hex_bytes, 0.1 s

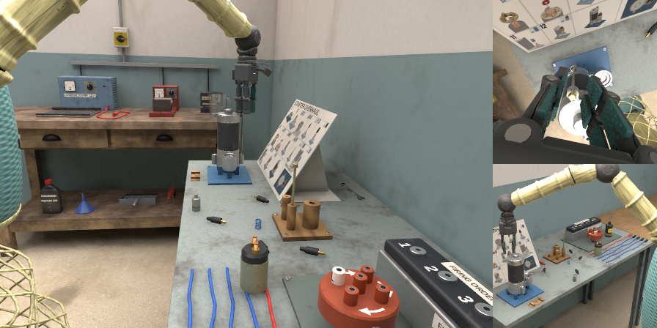R 3 146 1181, 0 100 0, -45 0 -89, 30. Base. Camera 392, 1 29 96, 100 -3 0

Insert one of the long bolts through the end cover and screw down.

8017E38017FF800594BBC800800800
